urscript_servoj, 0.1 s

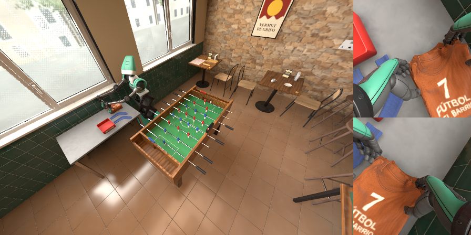R joints 58 9 -16 39 23 -94 -5, 563 -220 66, -62 -2 -78, 77 17 -62, 52, tips 15 14 125, 21 79 125, 4 83 123, -12 82 121, -27 82 109. L joints 59 -6 -44 40 45 -81 46, 538 -63 63, -57 -36 -74, -78 -5 63, 52, tips 15 -14 124, 20 -82 122, 4 -80 123, -12 -79 121, -27 -81 109. Torso joints 305. Base. Camera 635 1816 1436, -41 -53 -74, -74 67 -6
servoj([1.0084, 0.1535, -0.2755, 0.6866, 0.4038, -1.6334, -0.0873]) # right
rq_move(117) # right
set_thumb([0.015, 0.014, 0.125]) # right
set_index([0.021, 0.079, 0.125]) # right
set_middle([0.004, 0.083, 0.123]) # right
set_ring([-0.012, 0.082, 0.121]) # right
set_little([-0.027, 0.082, 0.109]) # right
servoj([1.0376, -0.0994, -0.7728, 0.6979, 0.7835, -1.4089, 0.7969]) # left
rq_move(117) # left
set_thumb([0.015, -0.014, 0.124]) # left
set_index([0.020, -0.082, 0.122]) # left
set_middle([0.004, -0.080, 0.123]) # left
set_ring([-0.012, -0.079, 0.121]) # left
set_little([-0.027, -0.081, 0.109]) # left
set_torso([0.305])
set_base([0.000, 0.000, 0.0000])

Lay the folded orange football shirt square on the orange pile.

servoj([0.9999, 0.1565, -0.2725, 0.7090, 0.4040, -1.6211, -0.0857]) # right
rq_move(112) # right
set_thumb([0.015, 0.015, 0.125]) # right
set_middle([0.004, 0.087, 0.125]) # right
set_ring([-0.013, 0.081, 0.121]) # right
servoj([1.0324, -0.0930, -0.7822, 0.7173, 0.7654, -1.3923, 0.8047]) # left
rq_move(92) # left
set_index([0.019, -0.092, 0.124]) # left
set_middle([0.005, -0.090, 0.125]) # left
set_ring([-0.013, -0.079, 0.122]) # left
set_little([-0.028, -0.082, 0.109]) # left
